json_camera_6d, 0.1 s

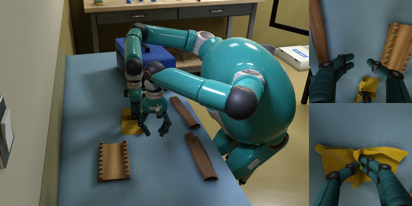R -83 58 1409, 0 87 49, 11 48 -87, 0, tips 0 -10 146, 12 5 147, -12 5 147. L 0 103 1150, 0 86 51, -98 9 -15, 30, tips 0 24 145, 12 -23 147, -12 -23 147. Base. Camera 788, 0 -86 -51
{"right": {"position": [-0.083, 0.058, 1.409], "rotation": [0.994, -0.057, 0.092, 0.108, 0.485, -0.868], "gripper": 0.000, "thumb": [0.000, -0.010, 0.146], "index": [0.012, 0.005, 0.147], "middle": [-0.012, 0.005, 0.147]}, "left": {"position": [0.000, 0.103, 1.150], "rotation": [0.180, 0.501, -0.846, -0.984, 0.094, -0.153], "gripper": 0.030, "thumb": [0.000, 0.024, 0.145], "index": [0.012, -0.023, 0.147], "middle": [-0.012, -0.023, 0.147]}, "base": [0.000, 0.000, 0.000]}

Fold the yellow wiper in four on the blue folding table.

{"right": {"position": [-0.083, 0.050, 1.404], "rotation": [0.994, -0.057, 0.092, 0.108, 0.484, -0.868], "gripper": 0.000, "thumb": [0.000, 0.012, 0.134], "index": [0.012, -0.012, 0.138], "middle": [-0.012, -0.014, 0.137]}, "left": {"position": [0.000, 0.102, 1.150], "rotation": [0.180, 0.501, -0.846, -0.984, 0.094, -0.153], "gripper": 0.030, "thumb": [0.000, 0.024, 0.145], "index": [0.012, -0.023, 0.147], "middle": [-0.012, -0.022, 0.147]}, "base": [0.000, 0.000, 0.000]}
